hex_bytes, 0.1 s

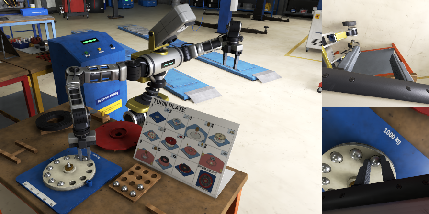R -327 752 989, 0 100 0, 98 0 22, 23. L 389 476 1476, 0 100 0, 54 0 -84, 70. Base. Camera 793, 1 45 89, 100 -1 0

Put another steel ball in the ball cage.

800800800800800800AFD8008008008008008005C4800800800
